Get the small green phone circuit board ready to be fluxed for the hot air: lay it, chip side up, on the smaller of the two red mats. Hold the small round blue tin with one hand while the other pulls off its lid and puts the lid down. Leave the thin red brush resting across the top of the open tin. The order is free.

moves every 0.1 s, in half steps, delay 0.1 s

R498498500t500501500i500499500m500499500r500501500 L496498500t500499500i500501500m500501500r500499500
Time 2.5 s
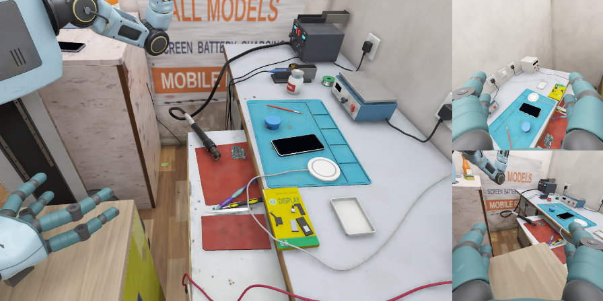C543 R444587313534521592594487469112t519434631i519566631m481566631r481434631e355588289 L501526437572518433430521432112t519566631i519434631m481434631r481566631e439589483

R492492506498502500500t500512500i500488500m500488500r500512500 L500508498500498502500t500488500i500512500m500512500r500488500
R487482518496508502500 L508522498500494506500t500488500i500512500m500512500r500488500
R475466535490516504500t500511499i500489499m500489499r500511499 L518544495502488512500t500489500i500511500m500511500r500489500
R466448553486522504500t500511499i500490499m500490499r500510499 L526564493503482518500t500489500i500511500m500511500r500489500
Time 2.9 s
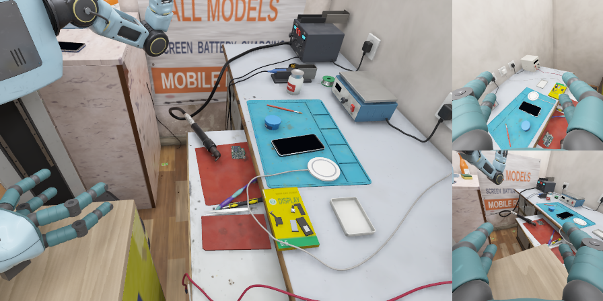C543 R443585315536523590593487466094t519445631i519556632m481556632r481445632e353588289 L502529437573520434431520430095t519555631i519444631m481444631r481556631e439590483

R456434568484528505500t500512500i500489500m500489500r500511500 L534584491505476524500t500489500i500511500m500511500r500489500
R453426580482534507500t500502500i500498500m500498500r500502500 L542598489505472528500t500490500i500511500m500511500r500489500
R455432588484538507500t500513500i500479500m500479500r500521500 L546606488505472530500t500495500i500509500m500509500r500491500
R461448593490540502500t500503500i500495500m500495500r500505500 L548610488505470530500t500480497i500531495m500531495r500469495
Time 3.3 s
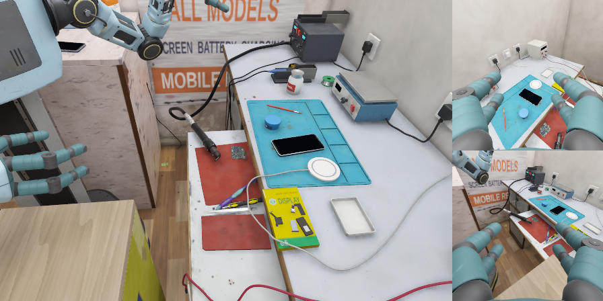C543 R436574327551535579586486450076t519455631i519547631m481547631r481453631e340587285 L509545435578533446440512421070t519542631i519456631m481456631r481544631e434593483

R473474593498540498500t500502500i500497500m500497500 L548612488507470532500t500493499i500510499m500510499r500490499
R487498589506540494500 L550612486507470532500t500504500i500495500m500495500r500505500
R501520582512540490500r500498500 L550612486507470532500i500486501m500486501r500514501
R511538578516538487500 L550610486505470530500
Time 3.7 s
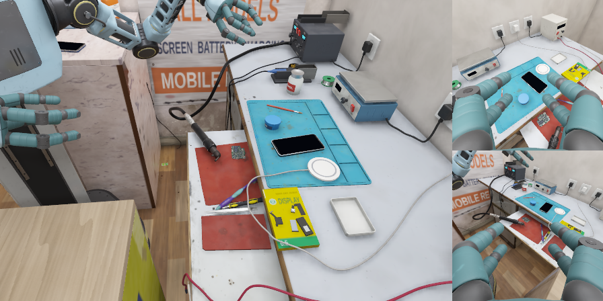C543 R433571343570535562570485430065t519459631i519540632m481540632r481459631e331583282 L519566433578550462454504411055t519537631i519466631m481466631r481534631e432593484

R517552573519536485500 L548610488505470530500
R522560569521534483500 L550610488505470530500
R524566565523534481500 L550610488505470532500
R526570561523536481500 L550610488505470532500
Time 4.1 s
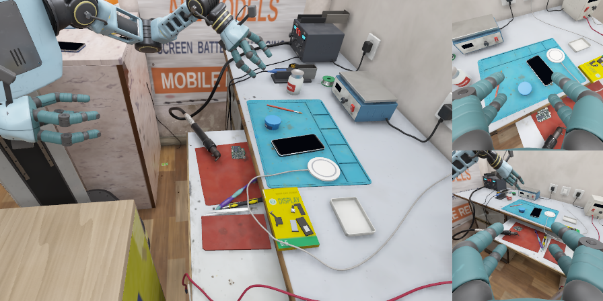C543 R437580356585522548551489415066t519459631i519541632m481541632r481459631e331595290 L528587431572565478471500404065t519541631i519460631m481460631r481540631e436589485

R526568559521534483500 L546604488505470530500e557466482
R524564553519532485500 L542594491505474526500e555474472
R520554545516526487500 L536574495505478520500
R513542534512520492500 L526554495504484514500
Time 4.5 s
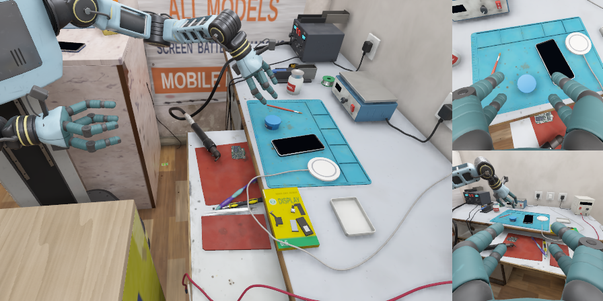C543 R443591366595507532532497405066t519459631i519541632m481541632r481459631e326615317 L537607429562578492488499401065t519541631i519459631m481459631r481540631e446583482

R507526522508512494500 L514532498502490510500
L506514498
hold
hold
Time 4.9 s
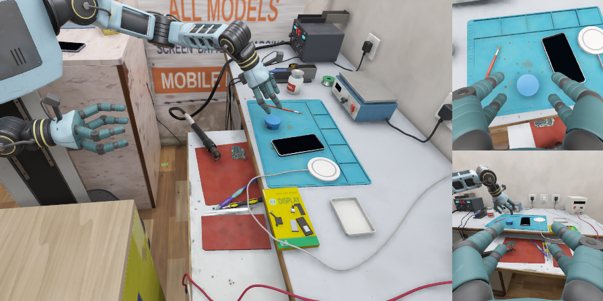C543 R444596370597502525525500403066t519459631i519541632m481541632r481459631e322618333 L540613429557582497494500400065t519541631i519459631m481459631r481540631e450582478

hold
R498500500
hold
R496500500 L496496500
hold
L496496500
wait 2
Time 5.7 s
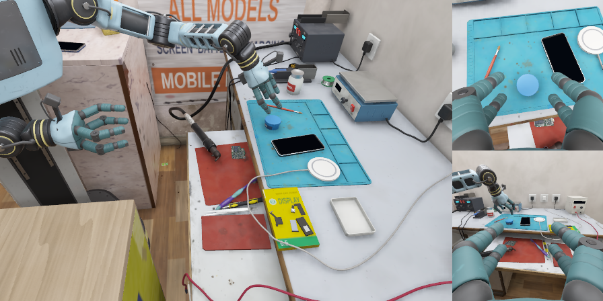C543 R444596370597502525525500403066t519459631i519541632m481541632r481459631e321618333 L540612429557582497494500400065t519541631i519459631m481459631r481540631e450582478

L504508500
L512522498
L520540495
L526548495t500499500i500501500m500501500r500499500
L524550497t500495500i500508500m500508500r500492500
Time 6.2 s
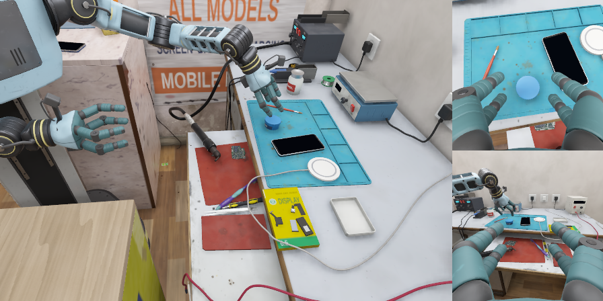C543 R444596370597502525525500403066t519459631i519541632m481541632r481459631e321618333 L542616428557582497494500400065t519541631i519459631m481459631r481540631e451583477

L518546497t500499500i500501500m500501500r500499500
L510538498t500499500
L504530500t500501500
L500518500i500499500m500499500
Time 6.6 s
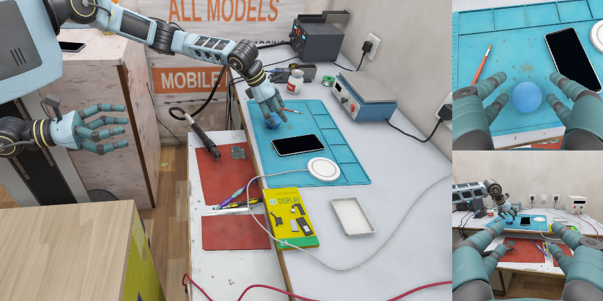C543 R444596370597502525525500403066t519459631i519541632m481541632r481459631e321618333 L546625428557582497494500400060t519539631i519462631m481462631r481538631e452586473

hold
hold
Lt500494500i500506500m500506500r500494500
Lt500496500i500507500m500507500r500493500
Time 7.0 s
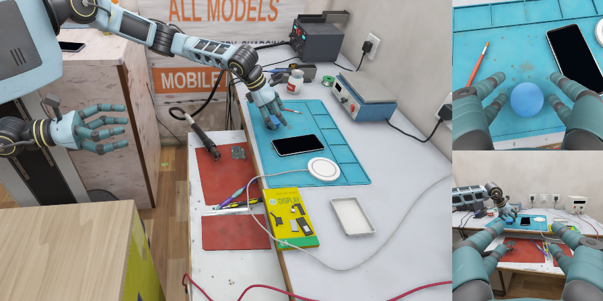C543 R444596370597502525525500403066t519459631i519541632m481541632r481459631e321618333 L546628428557582497494500400062t519539631i519461631m481461631r481539631e452587473

Lt500482496i500527494m500527494r500472494
Lt500495500i500505500m500505500r500495500
Lt500498500i500501500r500497500
Lt500490498i500515496m500524494r500476494
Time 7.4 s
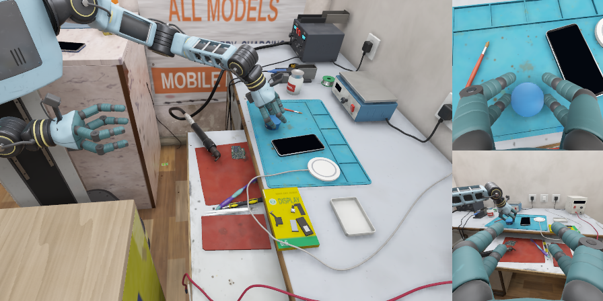C543 R444596370597502525525500403066t519459631i519541632m481541632r481459631e321618333 L546628428557582497494500400032t519526629i519478629m481468631r481532631e452587473

Lt500477492i500534485m500541484r500459484
Lt500479492i500532485m500541483r500460483
Lt500511504i500483505m500504500r500497500
Li500473510m500504500r500496500
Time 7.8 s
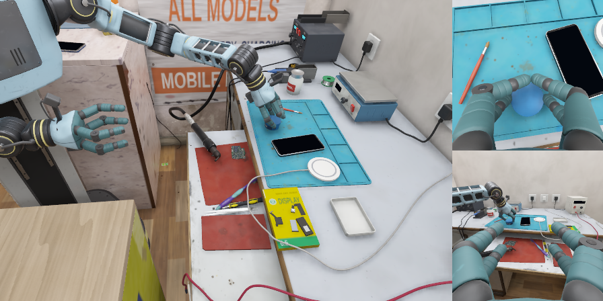C543 R444596370597502525525500403066t519459631i519541632m481541632r481459631e321618333 L546628428557582497494500400000t519510625i519499621m481469631r481531631e452587473

Lt500515505m500505500
Lm500507500r500493500
L498496500m500508499
L498482500m500509499r500492499
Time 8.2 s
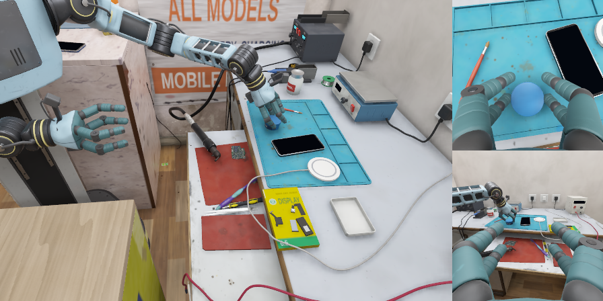C543 R444596370597502525525500403066t519459631i519541632m481541632r481459631e321618333 L546628428557582497494500400037t519527631i519474631m481468632r481532632e452587473

L498464498r500491499
L490440492500502498500m500510499r500490499e504488506
L477426485500508498500m500511498r500489498e502484512
L455428470500518500500r500489498e495482522
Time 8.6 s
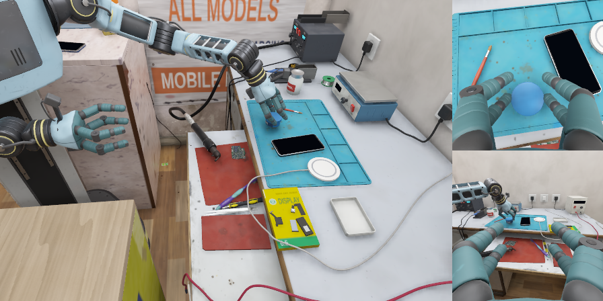C543 R444596370597502525525500403066t519459631i519541632m481541632r481459631e321618333 L546623427557582496494500400039t519528631i519473631m481468632r481532632e452585473

L432436452500528500500m500512498r500488498e489482528
L414446439500536500500m500513497r500487497e485484529
L406452433500540500500e483488527
L404456431500542502500m500514497r500486497e487492518
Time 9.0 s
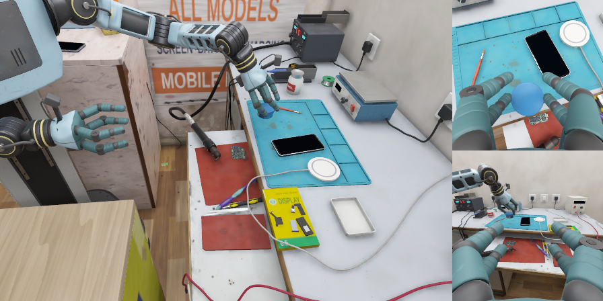C543 R444596370597502525525500403066t519459631i519541632m481541632r481459631e321619333 L535611420557581488479500402039t519528631i519472631m481468632r481532632e450582478

L401458429500542502500r500485497
L401458429500542502500m500515497
L401458429500542502500m500516496r500484496
L401458429500544502500r500483496
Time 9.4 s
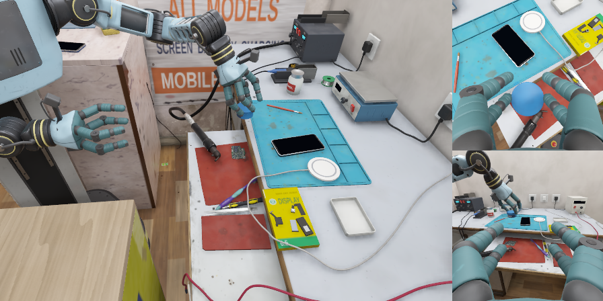C543 R444596370597502525525500403066t519459631i519541632m481541632r481459631e321618333 L518603407552582474455501411039t519528631i519472631m481469632r481532632e448581481

L401456429498544502500m500517496e512492494
L401456427498542502500r500482496e518492487
R500498500 L401458427498542502500m500518496
R512498504 L401458429500542500500m500519495r500481495
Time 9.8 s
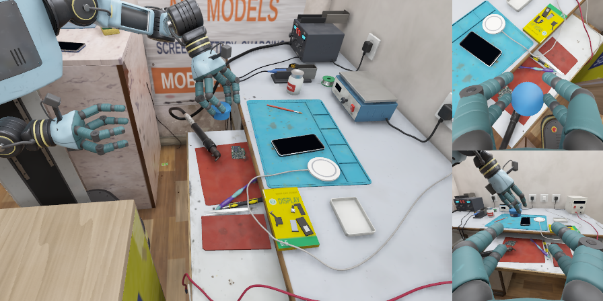C543 R444596370597502525525500403066t519459631i519541632m481541632r481459631e322618333 L500595394543582462433500426039t519528631i519472631m481469631r481531632e450579481

R526498507 L403458429500542500500
R540498511 L412460435500540502500m500520495r500480495e536502455
R546498512 L420464441498536502500
R544498512 L436470452498528502500m500521495r500479494
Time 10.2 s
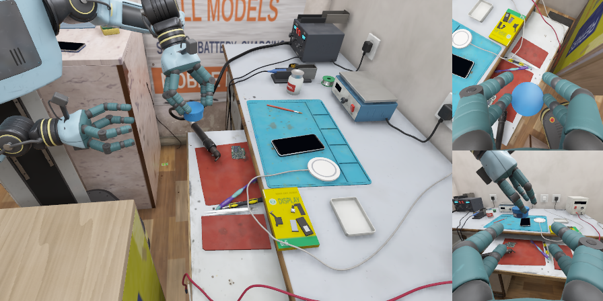C543 R449596371597502525525500403066t519459631i519541632m481541632r481459631e326619335 L483588381532582453417501445039t519528631i519472631m481469631r481531631e456576475

R536496511 L451478466498522500500r500478494
R520498505 L471486479m500522494
R508498502 Lr500477494
Lm500523494r500477493
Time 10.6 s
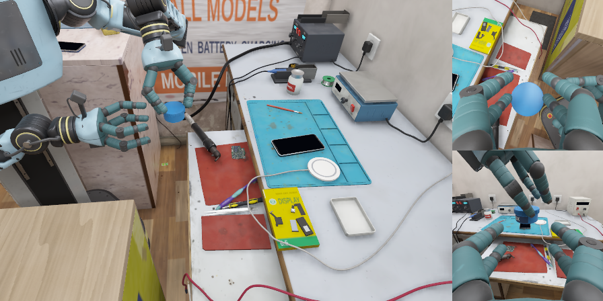C543 R456596373597502525525500403066t519459631i519541632m481541632r481459631e334620337 L474584374525582448410501457039t519528631i519472631m481469631r481531631e460578468

Lr500476493
R496498500 Lm500524493
R498498500t500501500r500501500 Lm500525493r500475493
R508500502t500504500i500494500m500494500r500506500
R522500505t500501500i500500499m500500499r500500499 Lm500526493r500474492
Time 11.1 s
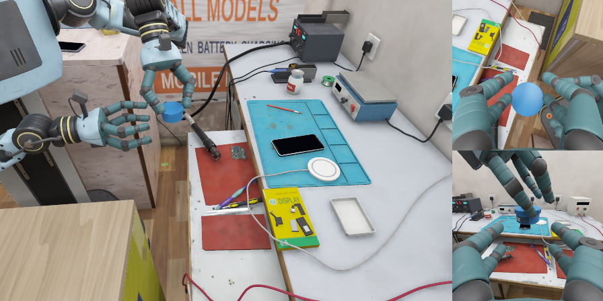C543 R456596373597502525525500403066t519459631i519541632m481541632r481459631e334620337 L474584374524582448409500458039t519528631i519472631m481469631r481531631e460578468

R536500509r500500499 Lm500526492
R546502512t500501500i500499500m500499500r500501500 Lm500527492
R549502514i500499500m500499500r500501500 Lr500473492
R546502512 L496498500m500528492
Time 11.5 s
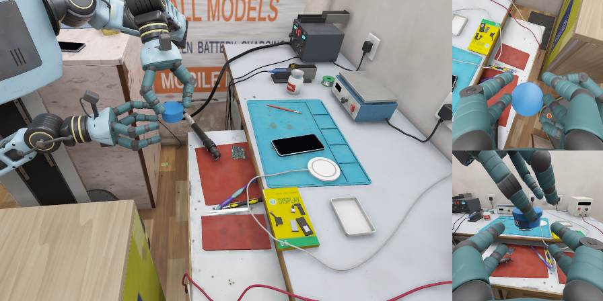C543 R463596374597502525525500403063t519461631i519540631m481540631r481461631e340620339 L474584374525582448409500458039t519528631i519472631m481469631r481531631e460578468

R536500511 Lm500528491r500472491
R526500507 Lm500529491
R514498504 Lr500471491
Lm500530491
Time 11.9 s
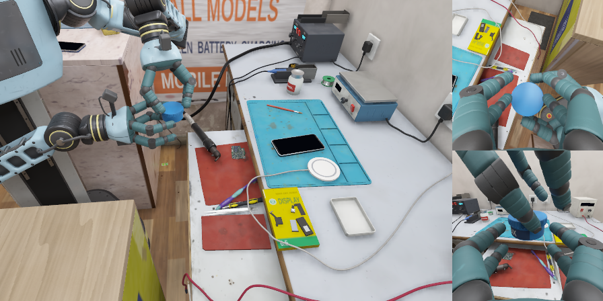C543 R471596376597502525525500403060t519462631i519538631m481538631r481461631e347619341 L474584374525582448409500458039t519528631i519472631m481469631r481531631e460578468

Lm500530490r500470490
Rt500505500i500495500m500495500r500505500 Lm500531490
Lr500469490
Rt500505500i500495500m500495500r500505500 Lm500532489r500469489
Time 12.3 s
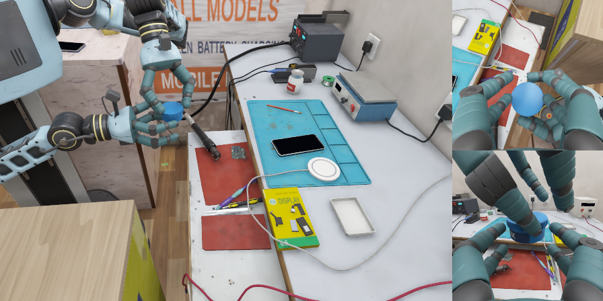C543 R471596376597502525525500403058t519463631i519538631m481538631r481462631e348618341 L474584374525582448409500458039t519528631i519472631m481469631r481531631e460578468

Rt500505500i500495500m500495500r500505500
Rt500505500i500495500m500495500r500505500 Lm500533489r500468489
Rt500505500i500495500m500495500r500505500
Rt500501500i500495500m500495500r500505500 Lm500534488r500467488
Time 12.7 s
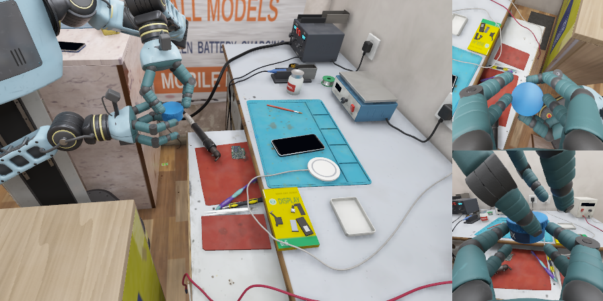C543 R471596376597502525525500403046t519469631i519532631m481532631r481468631e348618341 L474584374524582448409500458039t519528631i519472631m481469631r481531631e460578468

Ri500500499m500495500r500505500
Ri500501500m500495500r500505500 Lr500466488
Rm500495500r500505500 Lm500535488
Rm500495500r500505500 Lm500535487r500465487
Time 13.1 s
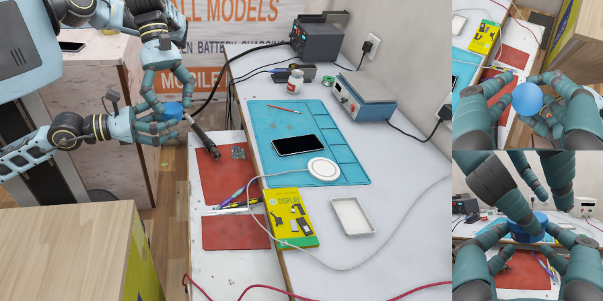C543 R471596376597502525525500403045t519470631i519531631m481526631r481474631e348618341 L474584374524582448409500458039t519528631i519472631m481469631r481531631e460578468

Rm500495500r500505500 Lm500536487
Rm500495500r500505500
Rm500495500r500505500 Lm500536486r500464487
Rm500495500r500505500 Lm500537486r500464486
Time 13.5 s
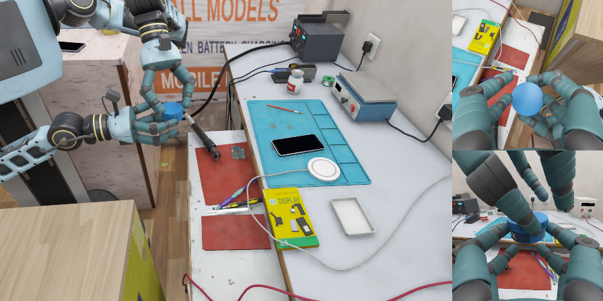C543 R471596376597502525525500403046t519470631i519532631m481520631r481480631e348618341 L474584374525582448409500458039t519528631i519472631m481469631r481531631e460578468

Rm500495500r500505500 Lr500463486
Rm500495500r500505500 Lm500537485
Rm500495500r500505500 Lm500538485
Rm500495500r500505500 Lr500462485
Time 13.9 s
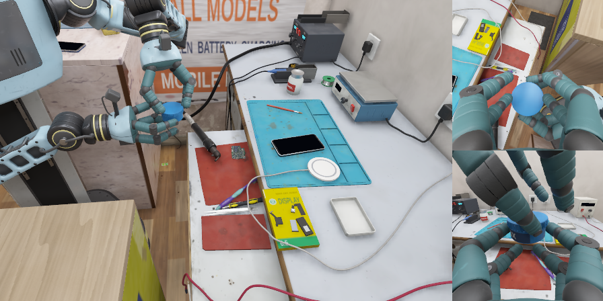C543 R471596376597502525525500403046t519470631i519532631m481515631r481485631e348618341 L474584374525582448409500458039t519528631i519472631m481469631r481531631e460578468

Rm500495500r500505500 Lm500539484
Rm500495500r500505500 Lr500461485
Rm500495500r500505500 Lr500461484
Rm500495500r500505500
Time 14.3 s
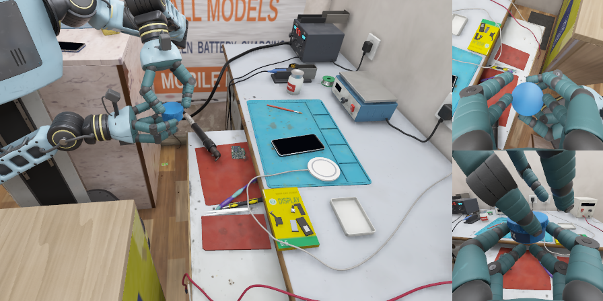C543 R471596376597502525525500403046t519470631i519532631m481509631r481491631e348618341 L474584374525582448409500458039t519528631i519472631m481469631r481531631e460578468

Rt500516496i500476494m500480489r500520489 Lm500540484r500460484
Rt500531488i500455479m500463470r500536470 Lm500540483r500460483
Rt500540478i500445462m500455451r500544451
Rt500539479r500543453 Lr500459483
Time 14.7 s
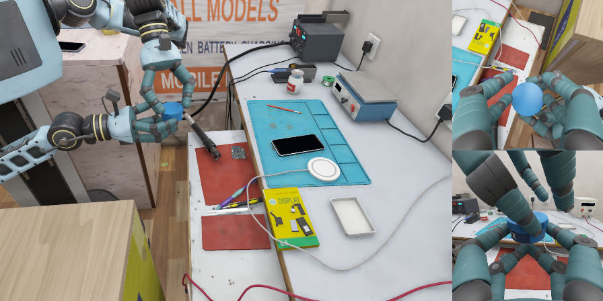C543 R472596377597502525525500403040t519472631i519529631m481505631r481495630e348618341 L474584374524582448409500458039t519528631i519472631m481469631r481531631e460578468

Rt500539479i500445461r500544452 Lm500540483
Rr500544453
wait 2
Lt500509500i500490500m500533488r500467488
Lm500531488r500468488
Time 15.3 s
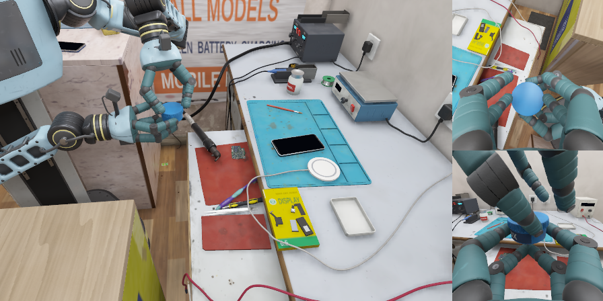C543 R472596377597502525525500403039t519474630i519529631m481505630r481496630e348618341 L474584374525582448409500458040t519528631i519472631m481469631r481531631e460578468

Li500492500m500530489r500469489
Lm500529489r500470489
Lm500528490r500471490
Lm500527490r500472490
Lm500526491r500473491
Lm500524492r500474491
Lm500523492r500474491
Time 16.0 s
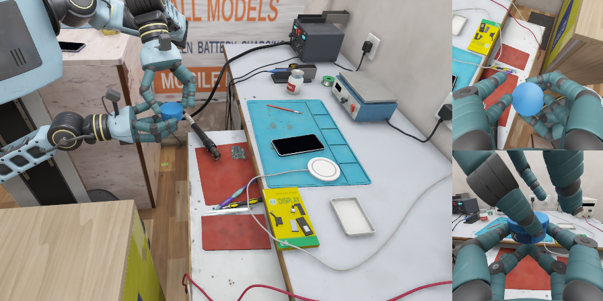C543 R471596377597502525525500403039t519474630i519529631m481505630r481496630e348618341 L474584374525582448409500458057t519537631i519463631m481470631r481532631e460578468

Lm500522493r500475492
Lm500521493r500476492
Lm500520494r500477493
Lm500519494r500478493
Lm500518495r500479494
Lm500517496r500480495
Lm500516496r500481495
Lm500514496r500482495
Lm500513497r500483496
Lm500512497r500484496
Lm500511498r500485497
Lm500510498r500486497
Lm500509498r500487497
Lm500508499r500488498
Lm500507499r500489498
R498500498498500500500 L496498502r500490498
R498498496492500496500e506498486 L496502504m500506500r500491499
R500498494484500493500 L494504506m500505500r500492499
R500498492476500487500 L492506508m500504500r500493499
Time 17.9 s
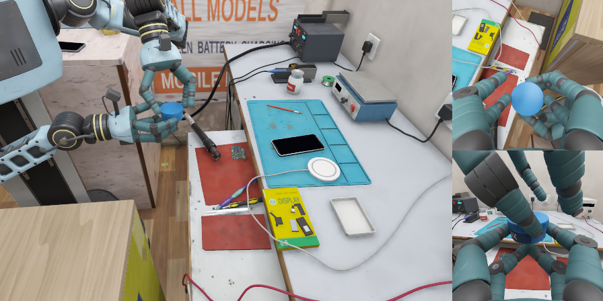C543 R472596376597502525525498403039t519474630i519529631m481505630r481496630e349618341 L474584374525581447409500458057t519537631i519463631m481468631r481532631e460578468

R502496490467500485500 L492508510m500503500r500494499
R502494488465500483500 L492508510m500503500r500495499
R502494488463500483500 L492508508m500502500r500496499
R502496490463500481500 L494508506m500501500r500497500
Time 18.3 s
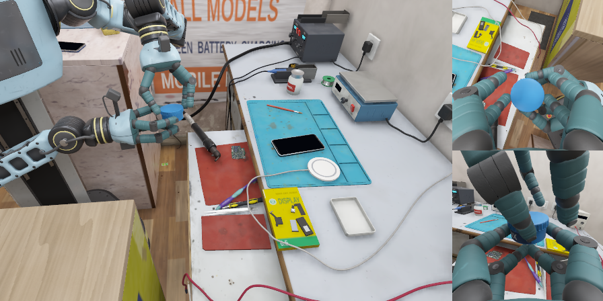C543 R472596375597499525524478405039t518474630i519529631m481505630r481496630e349618337 L473585376525581447409500458057t519537631i519463631m481467631r481532631e459578471

R502496490463498483500t500538481 L494508506r500499500
R502494490465498483500 L494508508m500496500r500501500
R500494492469500485500 L494504506t500498500i500502500m500497500
R500496494476500489500 Lr500504501
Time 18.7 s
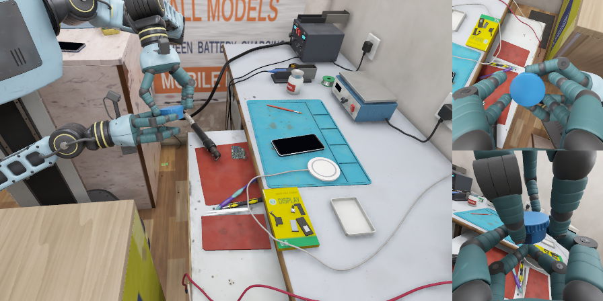C543 R473596373596494526521454413039t518474630i519529631m481505630r481496630e351617332 L472587377525582448409500458057t519537631i519463631m481467631r481531630e457577473

R498496496486500492500 Lt500499500
hold
R498498498498500498500 Lr500502500
hold
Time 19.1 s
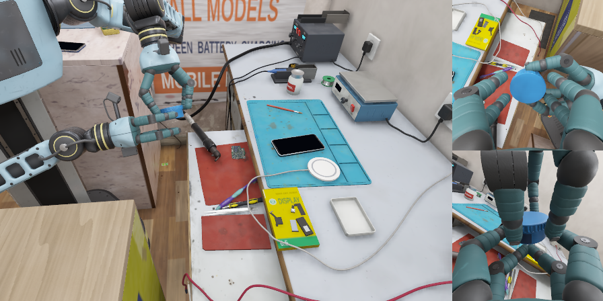C543 R473595372596492527518444419039t518474630i519529631m481505630r481496630e351616330 L472587377525582448409500458054t519535631i519465631m481465631r481534631e457577474

hold
hold
hold
R496498500
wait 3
L498498498t500499500i500501500m500501500r500499500
Lt500495500i500505500m500505500r500495500
Ri500445460 L498498498
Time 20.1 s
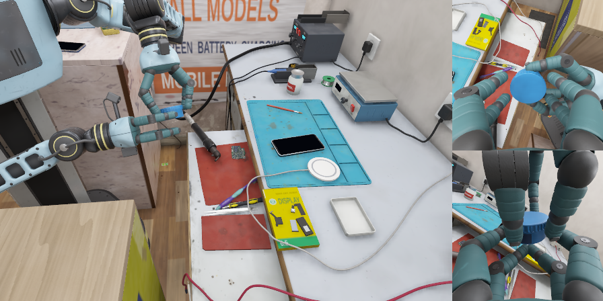C543 R473595372596492527518444419039t518474630i519529631m481505630r481496630e351616330 L472587377524582448409500458053t519535631i519465631m481466631r481535631e457577474

L498498498t500495500i500505500m500505500r500495500
Lt500495500i500505500m500505500r500495500
Lt500495500i500505500m500505500r500495500
Lt500498500i500506500m500505500r500495500
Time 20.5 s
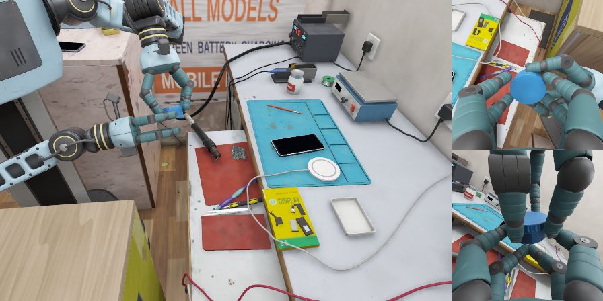C543 R473595372596492527518444419039t518474630i519529631m481505630r481496630e351616330 L472587377524582448409500458041t519528631i519471631m481471631r481529631e457577473

Lt500501500i500506500m500501500r500499500
Lt500496499i500505499m500506499r500494499
Lt500489497i500514496m500515496r500485496
Lt500482495i500522492m500524492r500475492
Lt500482495i500524491m500525491r500474491
L496494502i500524491m500525491
L494490506
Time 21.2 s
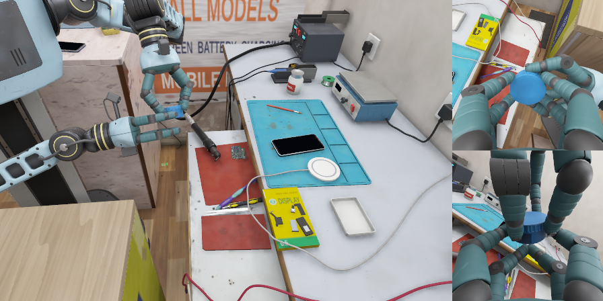C543 R473595372596492527518443419039t518474630i519529631m481505630r481496630e351616330 L472587377524582448409500458034t519525631i519475631m481474631r481527631e457577473

L492486508
L492484510t499485495
L492482510
L492480510
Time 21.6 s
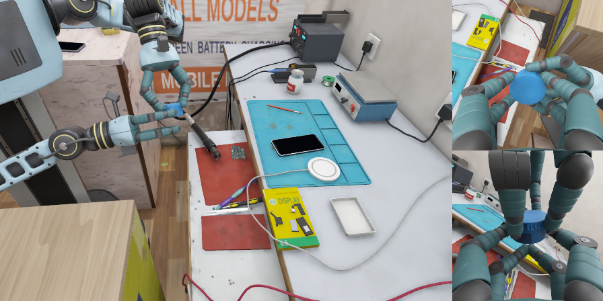C543 R473595372596492527518443419039t518474630i519529631m481505630r481496630e351616330 L472585378525582448409500458034t519525630i519475631m481474631r481526631e457577474

hold
hold
hold
L492484510
L491470522502500502500e498494508
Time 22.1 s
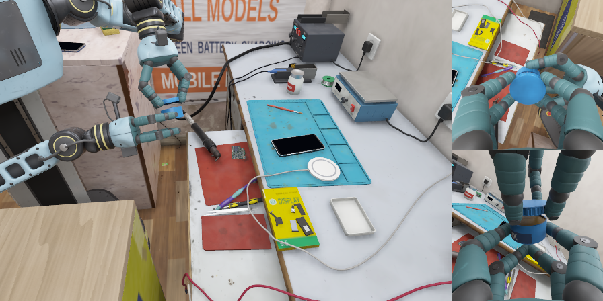C543 R473595372596492527518444419039t518474630i519529631m481505630r481496630e351616330 L471584379524582448409500458034t519525630i519475631m481474631r481526631e457576475

L504464548504494504500e489492518
L523470571508488508500e481502523
L541484593512482512500e471520523
L554500602515478515500e467522523
